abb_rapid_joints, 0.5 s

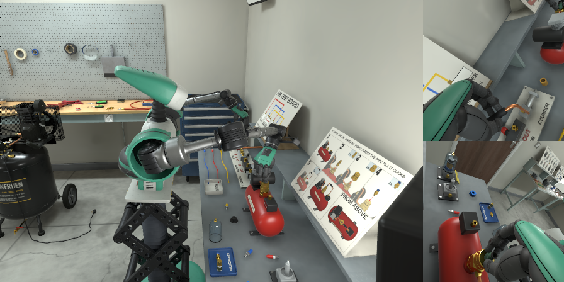R joints 112 7 -117 64 -62 114 0, 486 -89 225, -1 1 -100, -65 -76 0, 9, tips 16 34 124, 24 59 125, 6 58 125, -10 41 57, -22 41 52. L joints 85 91 -64 113 101 -68 -7, 443 351 302, 1 0 -100, -87 50 -1, 8, tips 15 -35 123, 24 -58 125, 6 -58 125, -10 -43 56, -22 -42 51. Torso joints 299. Base. Camera 184 -1119 818, 6 93 -37, 100 -6 0
T_ROB_R: MoveAbsJ [112.3,6.9,-117.0,63.7,-61.7,114.4,0.0], vmax, fine, tool0;
T_ROB_R: g_MoveTo 9.0;
T_ROB_R: Set_thumb [15.8,34.3,124.2];
T_ROB_R: Set_index [23.9,58.9,125.1];
T_ROB_R: Set_middle [6.4,57.8,124.7];
T_ROB_R: Set_ring [-9.5,41.2,57.5];
T_ROB_R: Set_little [-21.5,41.0,52.0];
T_ROB_L: MoveAbsJ [84.5,90.5,-64.1,112.9,100.6,-67.9,-7.1], vmax, fine, tool0;
T_ROB_L: g_MoveTo 8.2;
T_ROB_L: Set_thumb [15.3,-35.1,123.2];
T_ROB_L: Set_index [24.5,-58.3,125.3];
T_ROB_L: Set_middle [5.7,-58.2,125.2];
T_ROB_L: Set_ring [-10.1,-43.1,55.8];
T_ROB_L: Set_little [-22.2,-42.2,50.6];
Set_torso [298.8];
Set_base [0.0,0.0,0.0];

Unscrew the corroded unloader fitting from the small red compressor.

T_ROB_R: MoveAbsJ [123.4,18.5,-119.2,99.6,-91.4,93.6,-46.6], vmax, fine, tool0;
T_ROB_R: g_MoveTo 0.0;
T_ROB_R: Set_thumb [14.6,49.1,119.2];
T_ROB_R: Set_index [21.9,52.8,123.0];
T_ROB_R: Set_middle [6.1,52.0,122.4];
T_ROB_R: Set_ring [-10.2,43.4,55.6];
T_ROB_R: Set_little [-21.2,41.0,51.8];
T_ROB_L: MoveAbsJ [84.5,90.4,-64.1,112.9,100.5,-67.9,-7.0], vmax, fine, tool0;
T_ROB_L: g_MoveTo 0.0;
T_ROB_L: Set_thumb [16.1,-47.5,118.6];
T_ROB_L: Set_index [23.0,-52.1,123.4];
T_ROB_L: Set_middle [5.4,-52.5,122.9];
T_ROB_L: Set_ring [-10.2,-43.2,55.7];
T_ROB_L: Set_little [-21.8,-42.3,50.7];
Set_base [-0.1,0.0,0.0];
